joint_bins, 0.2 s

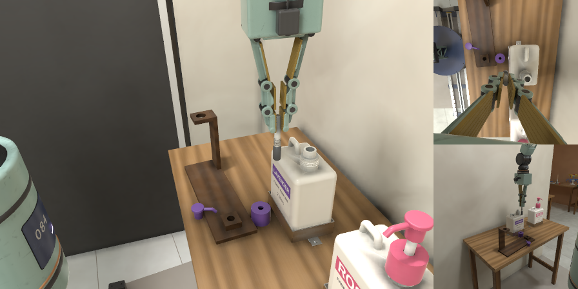R joints 4 27 123 -1 30 95, 636 -50 280, 0 -1 -100, 99 -15 0, 10. Torso joints 155. Camera 408 -598 578, 16 84 -51, 97 -23 -7

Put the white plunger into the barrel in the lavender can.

129 128 109 127 147 129 0 128
